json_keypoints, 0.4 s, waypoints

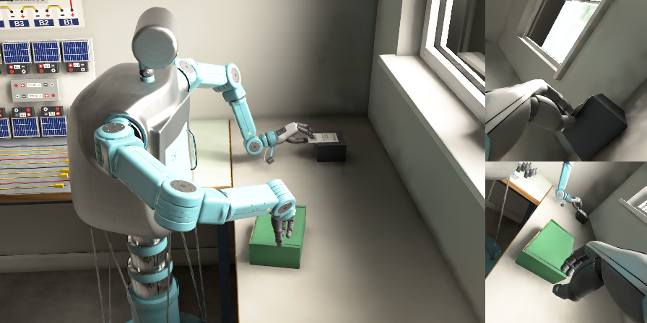R 459 -135 940, 0 0 -100, 12 99 0, 30, tips 15 25 124, 21 69 125, 4 69 126. L 445 601 880, 78 45 -44, -44 -10 -89, 0, tips 15 -38 125, 21 -55 126, 4 -53 126. Base. Camera 659 -1433 1898, -20 85 -48, 98 22 -2
{"right": {"points": [458.7, -135.0, 1059.9, 455.8, -159.3, 939.9, 461.6, -110.1, 940.0], "thumb": [15.4, 24.5, 124.5], "index": [21.3, 69.1, 124.9], "middle": [3.8, 69.0, 125.5]}, "left": {"points": [351.4, 546.4, 932.7, 440.2, 599.6, 871.2, 449.2, 601.8, 889.4], "thumb": [15.0, -38.5, 124.6], "index": [21.4, -54.7, 125.9], "middle": [3.9, -53.1, 125.9]}, "base": [0.0, 0.0, 0.000]}

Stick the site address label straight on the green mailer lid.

{"right": {"points": [458.8, -134.8, 1059.9, 455.8, -159.2, 939.8, 461.7, -110.0, 939.9], "thumb": [15.5, 24.0, 124.8], "index": [21.2, 69.3, 124.9], "middle": [3.8, 69.8, 124.7]}, "left": {"points": [351.7, 546.5, 932.2, 440.5, 599.7, 870.7, 449.3, 601.8, 888.5], "thumb": [17.0, -56.7, 118.3], "index": [20.4, -46.7, 121.9], "middle": [4.6, -45.1, 121.8]}, "base": [0.1, 0.0, 0.000]}
